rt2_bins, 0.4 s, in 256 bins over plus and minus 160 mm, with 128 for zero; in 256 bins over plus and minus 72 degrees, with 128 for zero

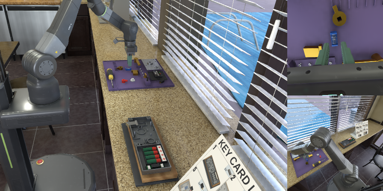R 543 275 924, 0 0 -100, 3 100 0, 26. Base. Camera 261 -1140 1544, 23 83 -51, 97 -24 5

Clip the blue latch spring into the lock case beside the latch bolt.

0 128 127 128 128 128 128 194 128 128 128
